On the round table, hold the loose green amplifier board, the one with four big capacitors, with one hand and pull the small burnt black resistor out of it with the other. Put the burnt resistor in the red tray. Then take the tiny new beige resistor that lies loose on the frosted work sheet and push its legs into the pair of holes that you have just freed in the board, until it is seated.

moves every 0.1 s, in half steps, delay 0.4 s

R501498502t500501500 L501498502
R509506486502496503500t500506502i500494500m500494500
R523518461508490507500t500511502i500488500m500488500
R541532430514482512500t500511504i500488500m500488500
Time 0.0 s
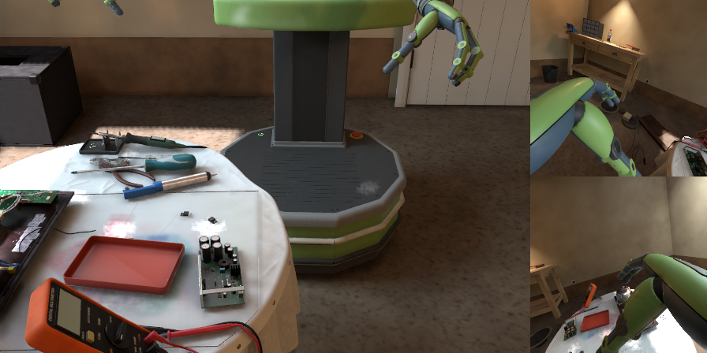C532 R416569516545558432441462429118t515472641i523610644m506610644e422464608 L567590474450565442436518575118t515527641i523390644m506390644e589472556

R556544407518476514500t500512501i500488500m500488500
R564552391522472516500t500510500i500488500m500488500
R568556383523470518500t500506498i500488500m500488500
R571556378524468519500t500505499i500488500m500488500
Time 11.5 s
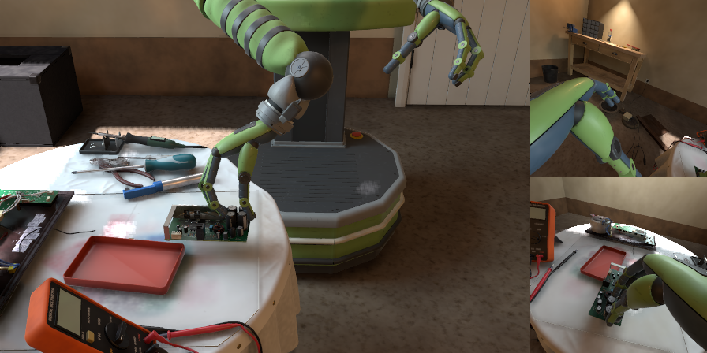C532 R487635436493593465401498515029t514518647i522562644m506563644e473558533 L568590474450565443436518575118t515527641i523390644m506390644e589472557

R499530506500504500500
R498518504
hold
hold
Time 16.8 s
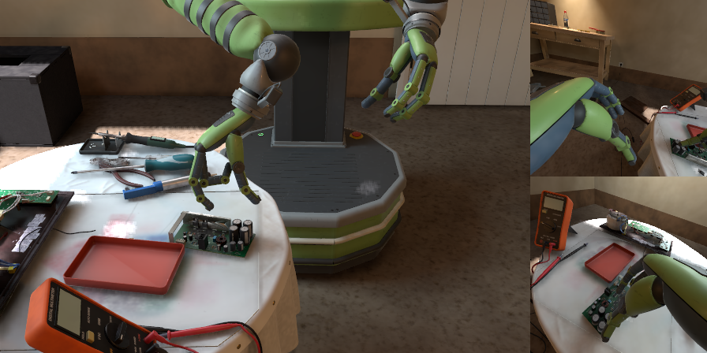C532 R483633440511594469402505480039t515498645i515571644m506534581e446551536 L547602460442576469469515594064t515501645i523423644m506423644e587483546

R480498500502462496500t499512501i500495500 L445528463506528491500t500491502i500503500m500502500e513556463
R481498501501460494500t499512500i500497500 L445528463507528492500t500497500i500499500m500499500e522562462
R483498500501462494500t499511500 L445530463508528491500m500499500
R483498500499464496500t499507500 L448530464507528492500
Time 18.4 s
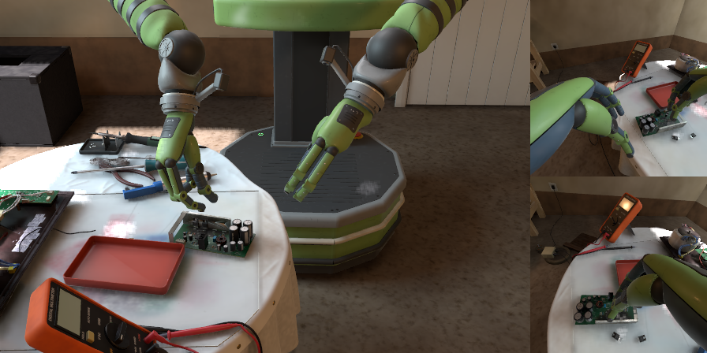C532 R472633441537593494452513413003t516526646i515553643m506535581e420548548 L509625438452587514527500596054t515494646i523425644m506424644e602543525

R490510500500472497500 L454528492
R493520500500480497500 L462522493
R496528501 L469518495
R500524503 L479510498
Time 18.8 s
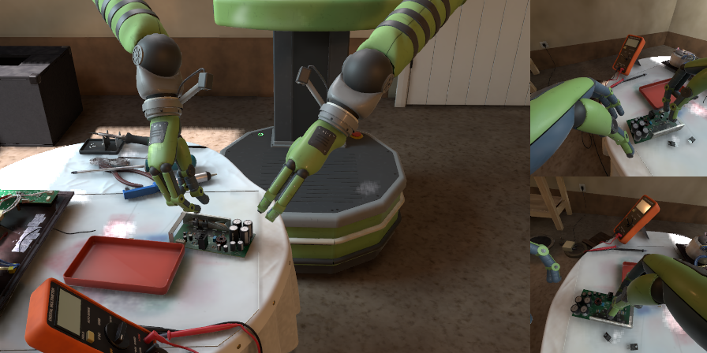C532 R470634441539592500468514406001t517529646i516554644m506534581e418552550 L500631435452587515529500596054t515494646i523425644m506424644e590554525

R500512503500498500500
hold
R501498502
hold
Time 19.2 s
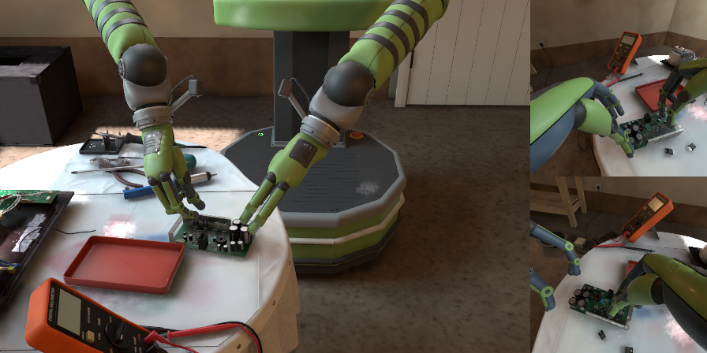C532 R469638441540591504476515404001t517529646i516554644m506534581e419557550 L494635434452587514529500596054t515494646i523425644m506424644e581559526

Rt499498499
hold
hold
R503498500 L504494505
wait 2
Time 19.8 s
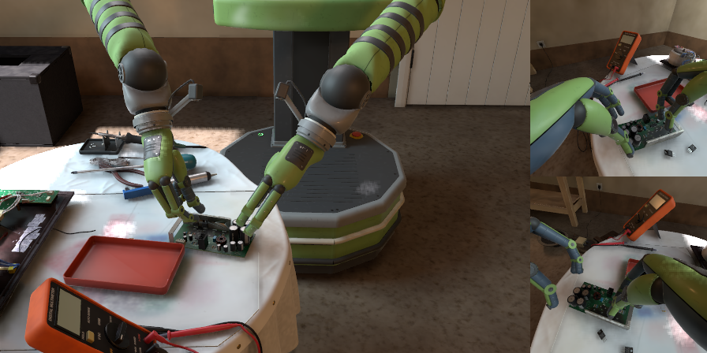C532 R469639441540591504477515404000t517529646i516554644m506534581e419557550 L494635434452587514529500596054t515494646i523425644m506424644e581559526

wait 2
L494512505
L486526508
L480538510500498500500
L479538508
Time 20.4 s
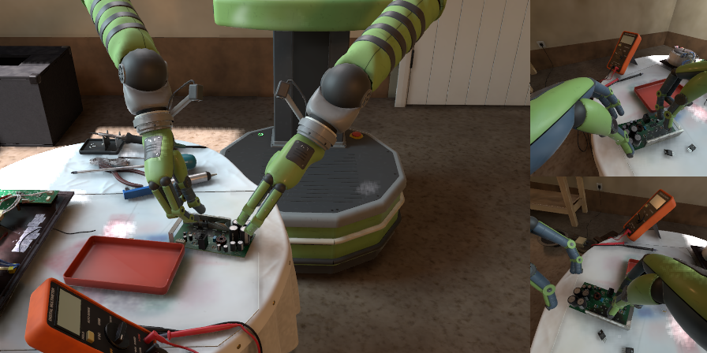C532 R469639441540591504477515404000t517529646i516554644m506534581e419557550 L494634434452587514529500596054t515494646i523425644m506424644e581559526

L483534507
L488526507
Rm500500501 L494516505
hold
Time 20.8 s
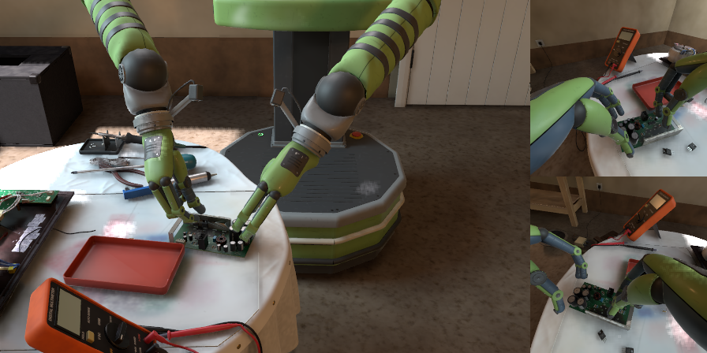C532 R469639441540591504477515404000t517529646i516554644m506534581e419557550 L491640435452587514528500596054t515494646i523425644m506424644e577563527

hold
hold
hold
Lt499501500
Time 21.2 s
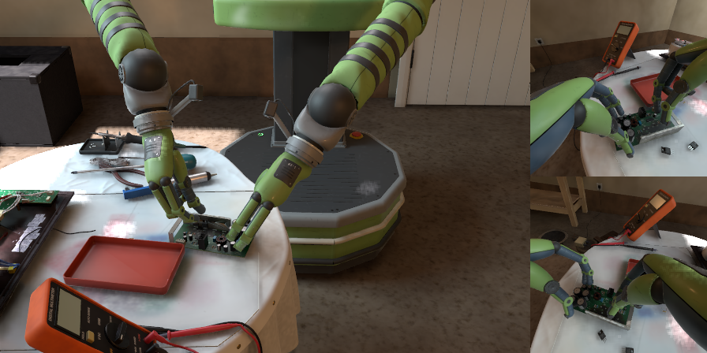C532 R469639441540591504477515404000t517530646i516555644m506535582e419557550 L489644435452587514528500596054t515494646i523425644m506424644e574566528

Lt499500500i500505500m500505500
hold
Li500505500m500499500
Li500505500m500498500
Li500505500
Li500505500
Li500505500
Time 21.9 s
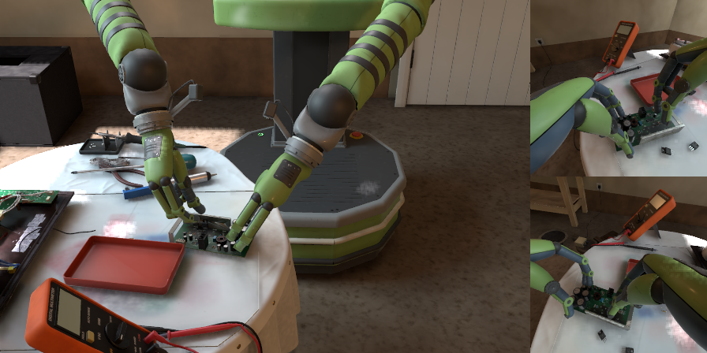C532 R469639441540591504477515404000t517530646i516555644m506535582e419557550 L489644435452587514528500596052t515494646i523429644m506426644e574566528

Li500505500
Li500505500
Li500505500
Rm500499500 Lt500489502i499506498m500504499
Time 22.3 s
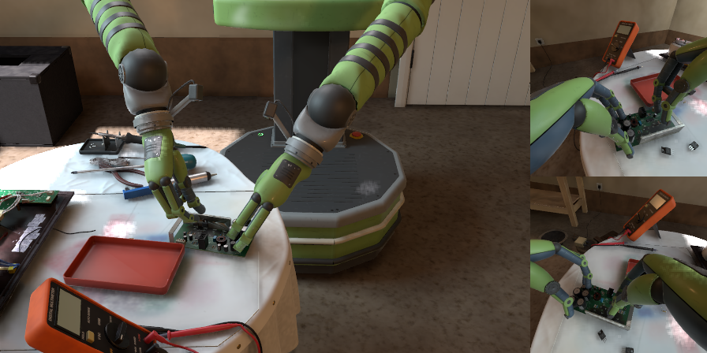C532 R469639441540591504477515404000t517530646i516555644m506535582e419557550 L489644435452587514528500596050t515494646i523435644m506424644e574566528

Lt501477502i498512495m500507498
Lt502467501i497517492m500510497
Lt501473501i498514494m500509498
Lt501473499i498520493m500509498
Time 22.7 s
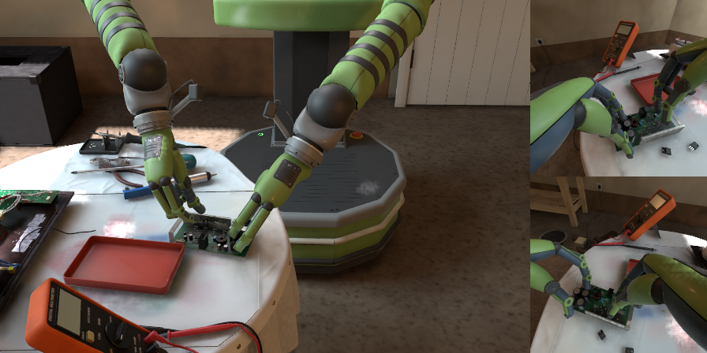C532 R469639441540591504477515404000t517530646i516555644m506535582e419557550 L489644435452587514528500596048t515494646i523439644m506424644e574566528

Lt502474499i497523492m500508499
Lt502474499
Lm500506499
hold
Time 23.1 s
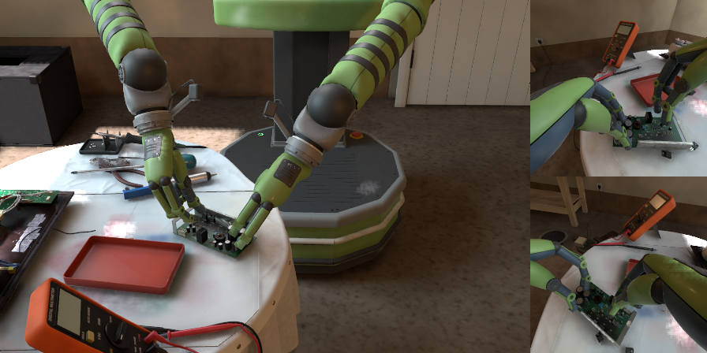C532 R469639441540591504477515404000t517530646i516555644m506534582e419557550 L489644435452587514528500596029t514481647i523441643m506434641e574566528

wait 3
L501506504
L501510504
L501512504t504473500
L502512506502500499500
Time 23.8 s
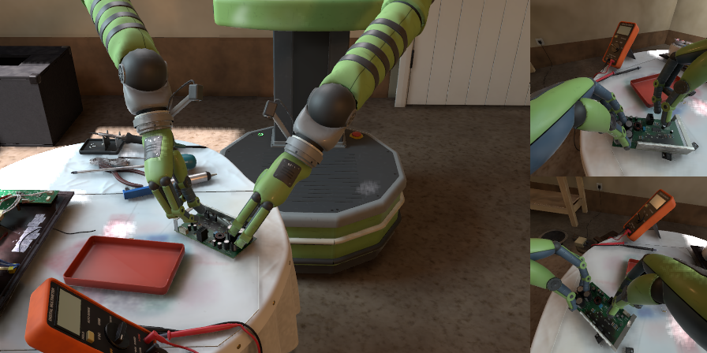C532 R469639441540591504477515404000t517530646i516555644m506534582e419557550 L489643435452587513528500596028t513482647i523442644m506436642e574566528

hold
L502510506
hold
hold
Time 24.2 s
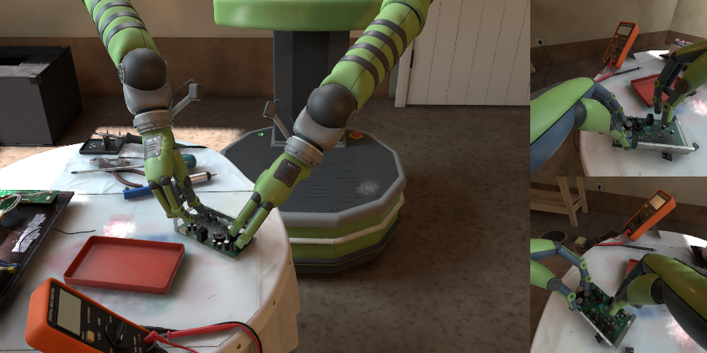C532 R469639441540591504477515404000t517530646i516555644m506534582e419557550 L489644435452587513528500596028t514483647i523443644m506436642e573567529

R505498506498510501500
R507498512498520504500
R509498518496528505500e493474500 Lt505472499i497520491
R510496520496530505500e494478499
R511500522498532504500
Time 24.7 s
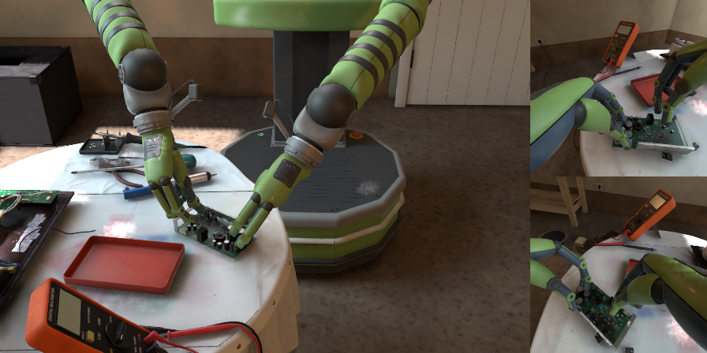C532 R469639441540592504476515404000t517530646i516555644m506534582e419557550 L489644435452587514528500596028t514482647i523443644m506436642e573567529

R513502521498532504500
R513508521498530504500
R510514517496528505500
R507522512
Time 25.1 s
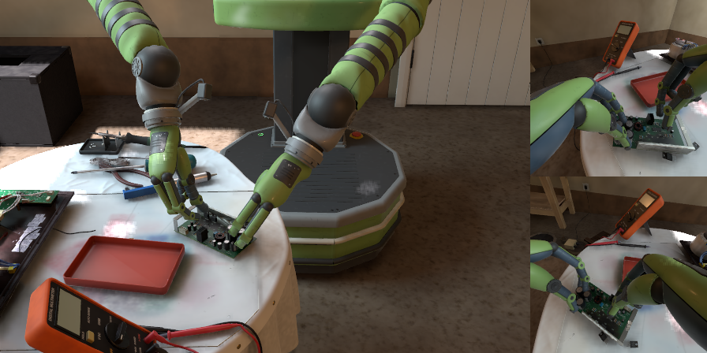C532 R470639443538592497462512408000t517530646i516555644m506534582e417552550 L489644435452587514528500596028t514483647i523443644m506436642e573567529

R505526506500510503500
R502520503
hold
Rt498497499
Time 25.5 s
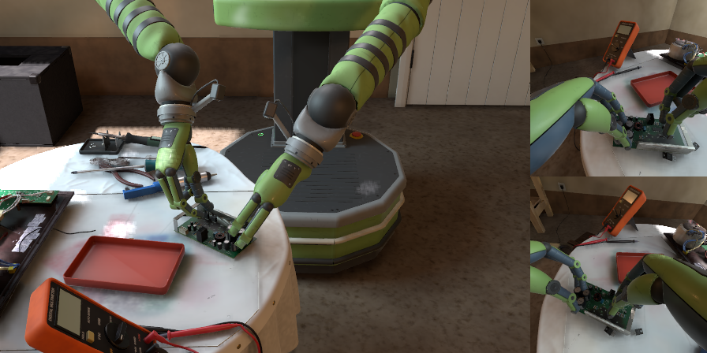C532 R472641446535593489446510416000t517530646i516555644m506534582e418552550 L489644435452587514528500596028t514483647i523443644m506436642e573567529

hold
Rt497496499
hold
Rt498499499i500498500
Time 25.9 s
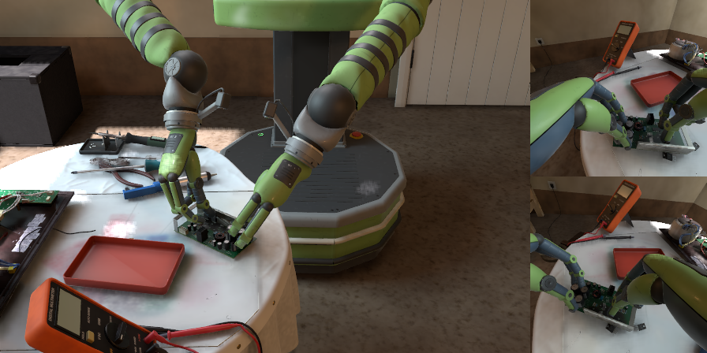C532 R472644446534593488444510418000t517529646i516555644m506534582e418553550 L489644435452587514528500596028t514483647i523443644m506436642e573567529

Rt497499499
R501506504
R502512506
R502518506t497499499
R504520505
R502516503t497496499 Lt506473499i496520492m499505498
R502520503
R504522505
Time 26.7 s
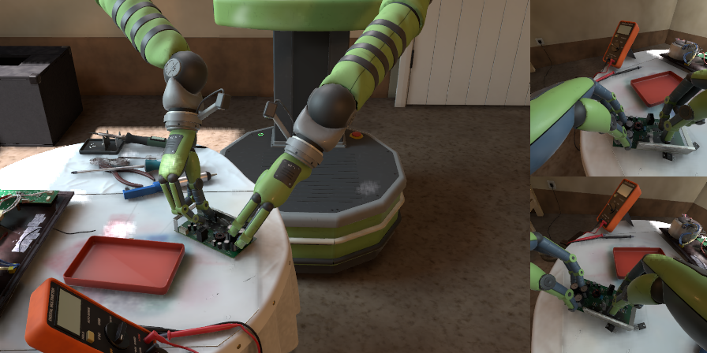C532 R472645446534593488444510418000t516532646i516553644m506534582e419554550 L489644435452587514528500596028t514483647i523443644m506436642e573567529

R504522505t496496499
Rt496495499
hold
hold
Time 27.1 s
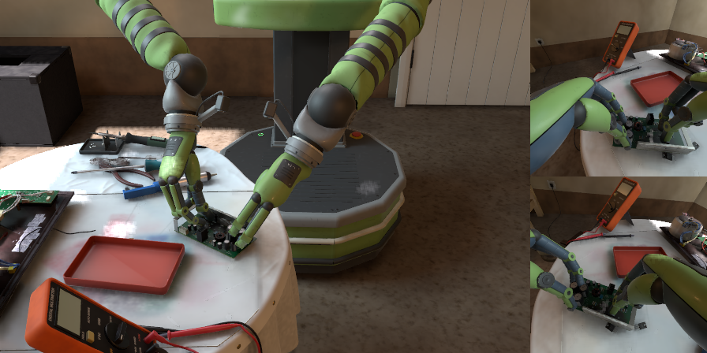C532 R472645446534593488444510418000t516531646i516553644m506534582e419554550 L489644435452587514528500596028t514482647i523442644m506436642e573567529

R504516505
R504508505t495495499
R502502503 L501510504
R502496503t495494499
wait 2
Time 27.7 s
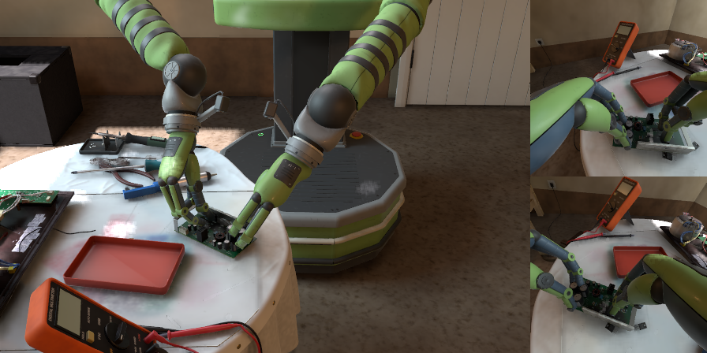C532 R472645446534593488444510418000t516531646i516553644m506534582e419554550 L489644435452587514528500596028t514482647i523443644m506436642e573567529

hold
R501494502500496500500t496493499
R500492500500490500500m500500501
R498492501502478499500e492502506
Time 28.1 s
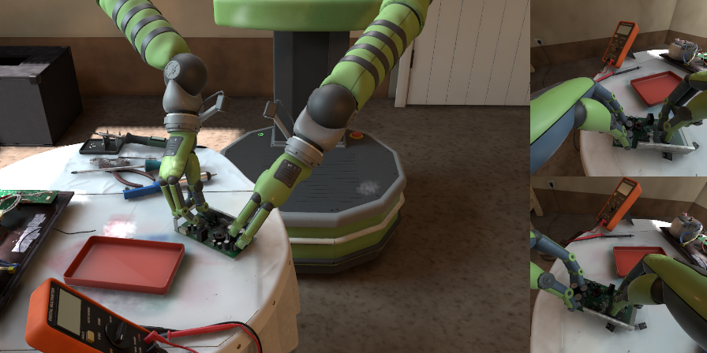C532 R472645446534593488444510418000t515531646i516553644m506534582e419554550 L489644435452587514528500596028t515483647i523443644m506436642e573567529

R496494501504468499500t497493499
R496496501504462499500t497492499
R496498501503462498500t498492499
R497500500502470499500
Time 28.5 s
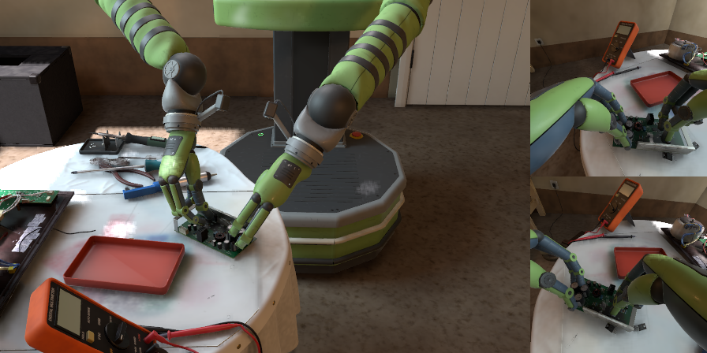C532 R472644446535593491450510414000t514531646i516553644m506534582e418553550 L489644435452587514528500596028t515483647i523443644m505436642e573567529

R498500501500480497500t498493498m500500501
R500500500t498493498
hold
hold
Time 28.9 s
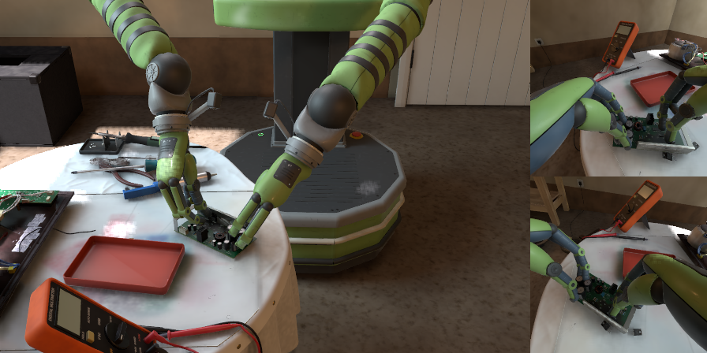C532 R471644446536593500468512406000t514529646i516553644m506534582e417553550 L489644435452587514528500596028t515483647i523443644m505436642e573567529

Rt498493498
hold
hold
R503500500t500495498
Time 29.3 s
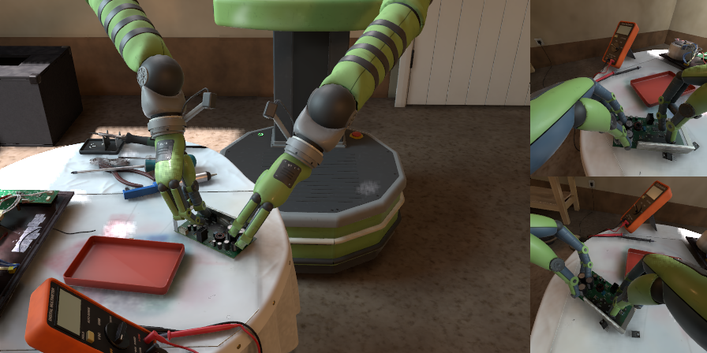C532 R471645446537593501470513405000t515530646i516553644m506534582e417554551 L489644435452587514528500596028t515483647i523443644m505436642e573567529

R503504500t501498498
R503508500
R502512499t500497498m500500501
R502514499t499496498 Lt504473500i497520492m500504499
R503518500t498496498
Rt498496498
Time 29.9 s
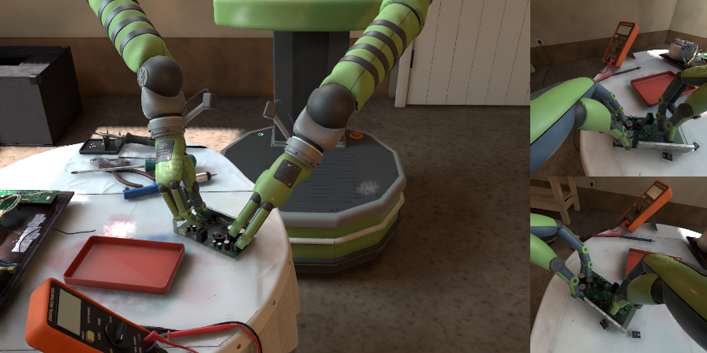C532 R471645446537593501470513405000t517532646i516553644m506534583e418554550 L489644435452587514528500596028t515483647i523443644m505436642e573567529

Rt497496498
L499510506
Rt496495499
R502518503
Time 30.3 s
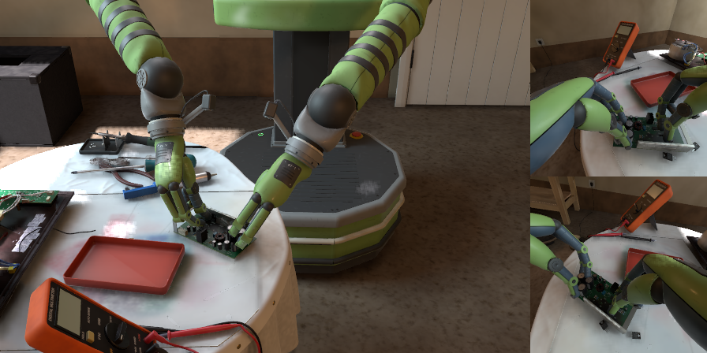C532 R471645446537593501470513405000t517531646i516553644m506534583e418555550 L489644435452587513528500596028t515482647i523442644m506436642e573567529

Rt496495499
R504514505500500503500
R504506505t496496499
R501500504
R501496504t496496499
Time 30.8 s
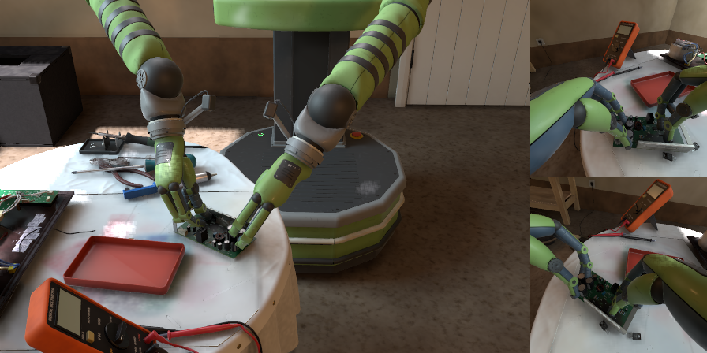C532 R471645446537593501471513405000t516530646i516553644m506534583e418555550 L489644435452587513527500596028t515482647i523443644m506436642e572567529

R498494501498494501500t496495499 L502510506
R496496498498484501500
R495498496500480500500
Rt500498499 Lt503474500
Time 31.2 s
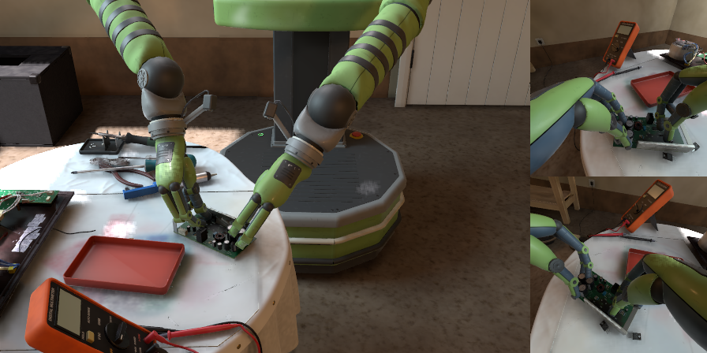C532 R471645446537593502470513405000t515530646i516553644m506534583e418554550 L489644435452587514528500596028t515482647i523443644m506436642e573567529

Rt501499499
Rt501499499
Rt500498499 L500510507
hold
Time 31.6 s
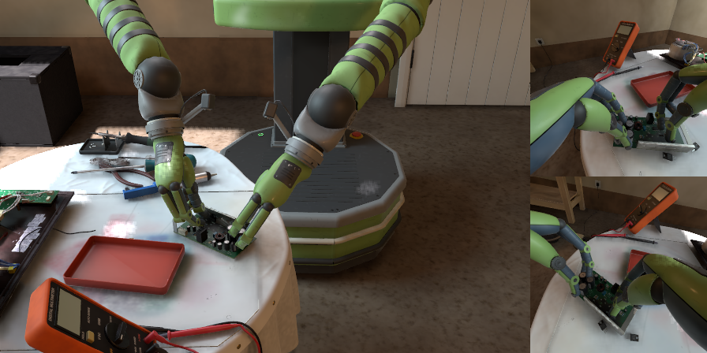C532 R470645446536593505479513403000t514530646i516553644m506534583e418555550 L489644435452587514528500596028t515482647i523443644m506436642e573567529

hold
Rt499497499
hold
R500500503
R501502504
R501506504t499497500m501500501
R500510503
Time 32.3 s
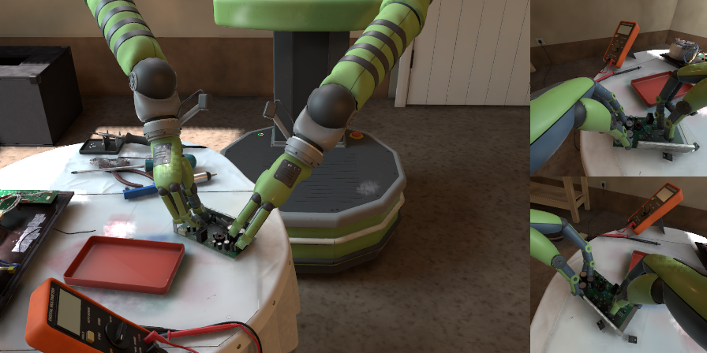C532 R470645445536593505480513403000t516532646i516553644m506534583e418555550 L489644435452587514527500596028t515482647i523443644m506436642e573567529

R501512502 Lt502474500i497519493
R501512502
Ri499501500
hold
Rt498498500
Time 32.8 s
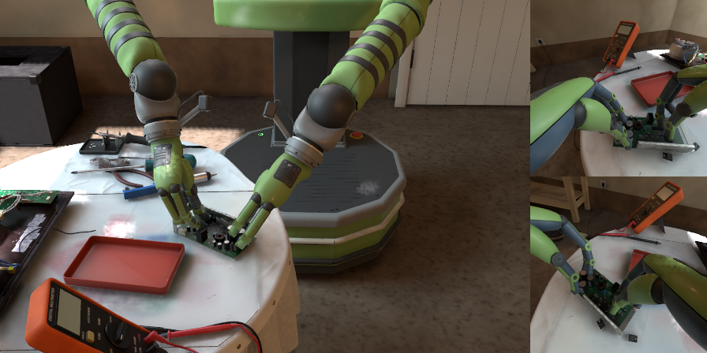C532 R470646446536593505480513403000t516531646i516552644m507534584e418556550 L489644435452587514527500596028t515482647i523443644m506436642e573567529

Ri499505502
hold
Ri499506503
Rt500509499i503486493m500500499
